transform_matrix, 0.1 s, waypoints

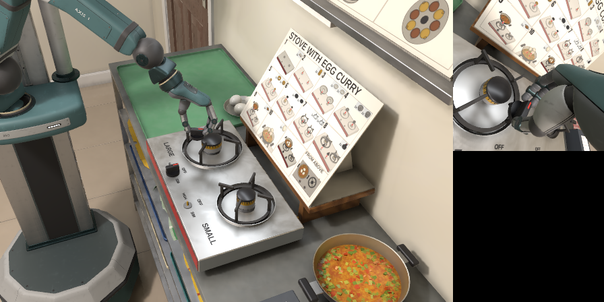R 417 466 170, 17 -8 -98, 41 91 0, 30, tips 16 25 124, 21 70 125, 3 70 125. Base. Camera 1350 174 887, -72 29 -63, 37 93 0
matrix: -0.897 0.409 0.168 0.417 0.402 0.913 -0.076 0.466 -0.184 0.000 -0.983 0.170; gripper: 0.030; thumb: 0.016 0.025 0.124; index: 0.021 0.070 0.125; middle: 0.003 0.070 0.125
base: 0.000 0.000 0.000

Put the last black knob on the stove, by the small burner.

matrix: -0.838 0.520 0.165 0.486 0.511 0.854 -0.093 0.430 -0.189 0.007 -0.982 0.170; gripper: 0.017; thumb: 0.017 0.038 0.121; index: 0.021 0.063 0.123; middle: 0.004 0.064 0.124
